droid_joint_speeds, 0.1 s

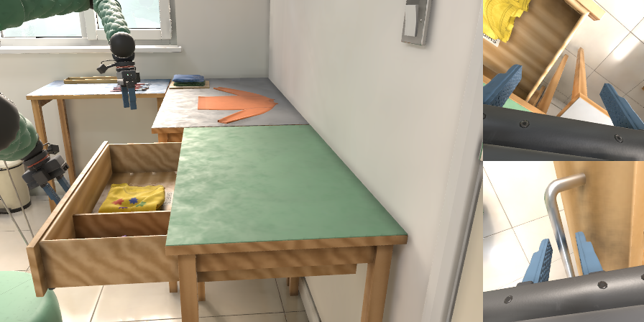R joints 73 41 -126 141 19 -84 25, 424 -127 691, 44 0 -90, 90 1 44, 33. L joints 108 59 -124 133 83 -62 -85, 564 230 886, 5 -13 -99, -38 91 -14, 108. Torso joints 643. Base. Camera 856 -1258 1220, 7 93 -35, 100 -7 0

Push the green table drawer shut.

[0.00, 0.00, 0.00, -0.01, 0.02, 0.00, -0.01, 0.79, -0.09, -0.28, 0.07, -0.07, -0.04, -0.03, 0.59, 0.08, 0.000, 0.000, 0.000, 0.00]
